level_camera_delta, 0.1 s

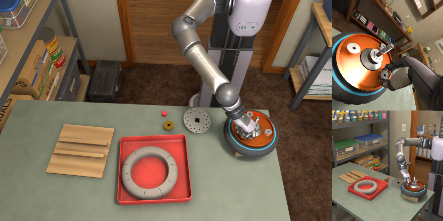R 279 863 512, -2 100 0, 85 2 -53, 18, tips 13 25 104, 20 55 105, 5 55 105, -8 34 49. Base. Camera 984, 0 81 58, 100 0 0

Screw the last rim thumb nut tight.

R501500501499555498485t501517494i499491497m500490496r500501499 B500500500
